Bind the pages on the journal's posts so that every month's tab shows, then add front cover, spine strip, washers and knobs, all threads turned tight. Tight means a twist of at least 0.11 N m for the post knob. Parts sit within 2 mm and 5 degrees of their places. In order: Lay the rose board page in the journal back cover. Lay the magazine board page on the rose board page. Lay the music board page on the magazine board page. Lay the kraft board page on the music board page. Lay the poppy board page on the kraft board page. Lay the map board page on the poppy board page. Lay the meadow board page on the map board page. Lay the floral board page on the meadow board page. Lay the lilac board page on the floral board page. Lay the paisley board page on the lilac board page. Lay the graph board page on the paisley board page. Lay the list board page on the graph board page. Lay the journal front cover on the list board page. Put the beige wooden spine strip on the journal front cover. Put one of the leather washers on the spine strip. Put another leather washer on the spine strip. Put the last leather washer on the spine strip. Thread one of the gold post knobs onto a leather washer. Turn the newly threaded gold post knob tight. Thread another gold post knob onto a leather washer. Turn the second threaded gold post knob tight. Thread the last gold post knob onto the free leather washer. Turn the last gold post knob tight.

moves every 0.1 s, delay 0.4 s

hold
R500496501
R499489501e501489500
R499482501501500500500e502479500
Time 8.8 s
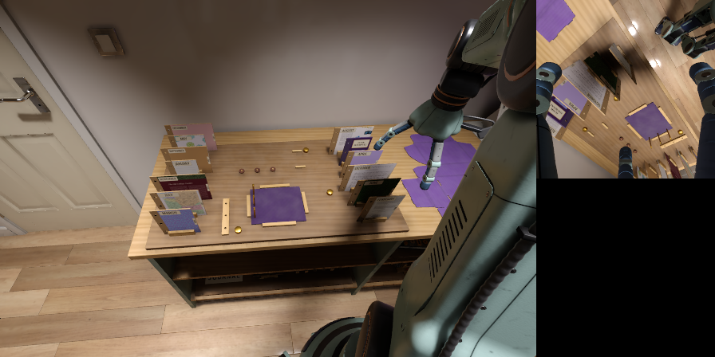C550 R587607357500600501412500452142t500418647i571541647m429541647e551513284 E472549

R499482502e503475501
R499490501499500500500e503483502
R501498498
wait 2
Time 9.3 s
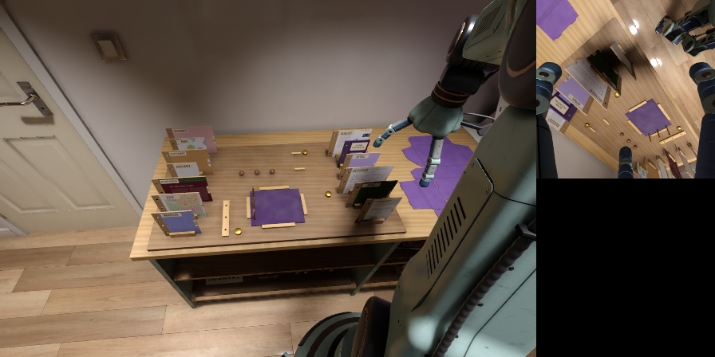C550 R587606358500600502412501452142t500418647i571541647m429541647e550514285 E472549

hold
hold
E503500
E520502
E546505
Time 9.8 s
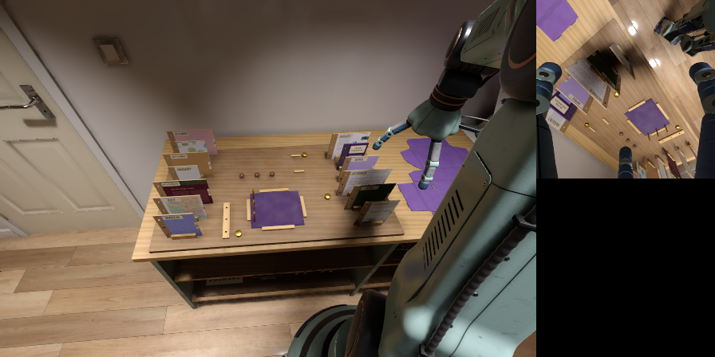C550 R587607357500600501412500452142t500418647i571541647m429541647e551512286 E472549

E569508
E572508
E554506
hold
hold
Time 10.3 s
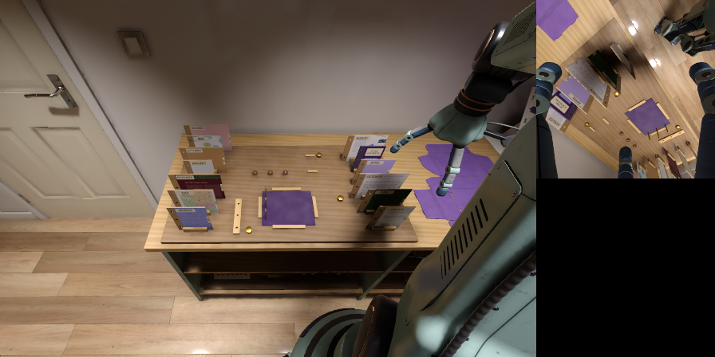C551 R600607348500600501407500462142t500418647i571541647m429541647e557512279 E478550

hold
hold
hold
hold
hold
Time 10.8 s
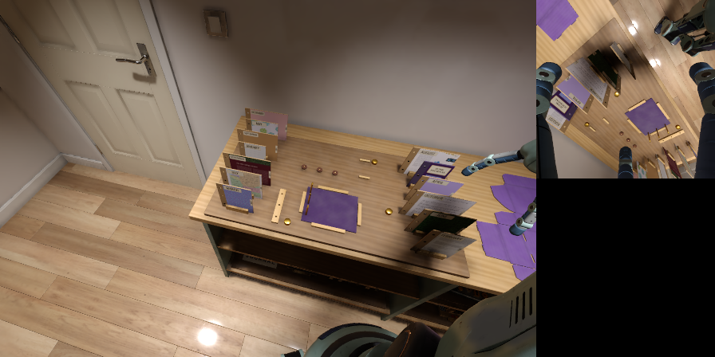C552 R624606323500600501401500484142t500418647i571541647m429541647e567511266 E491552

B502500494
B507501480
B513503464
B519504449
B523504438
B525503431
B525503430
B524503432
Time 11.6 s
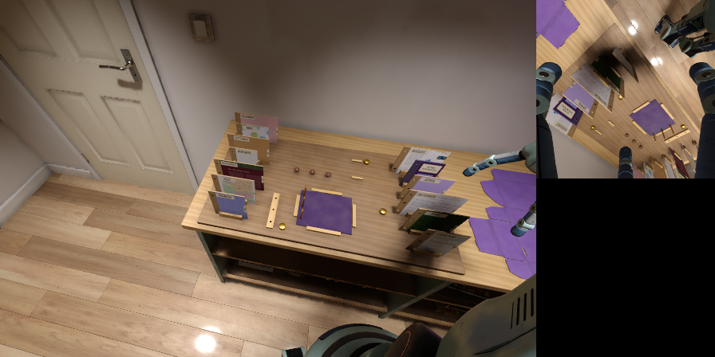C552 R624606322500600501401500484142t500418647i571541647m429541647e567511265 E491552

B522503440
B518503450
B513503462
B507501479
hold
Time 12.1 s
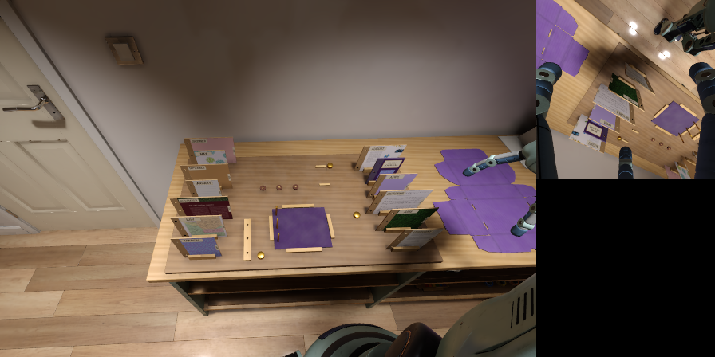C552 R625606322500600501401500484142t500418647i571541647m429541647e567511265 E491552

hold
hold
hold
hold
hold
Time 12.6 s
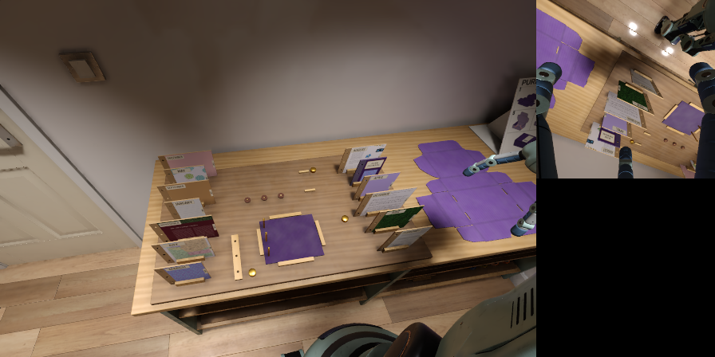C552 R625607322500600501401500484142t500418647i571541647m429541647e567511266 E491552

hold
hold
Rt500515506i493497503m506496503
Rt500547510i480490508m519489508
Rt500576503i459480510m539477510
Rt500592480i451476506m547472506
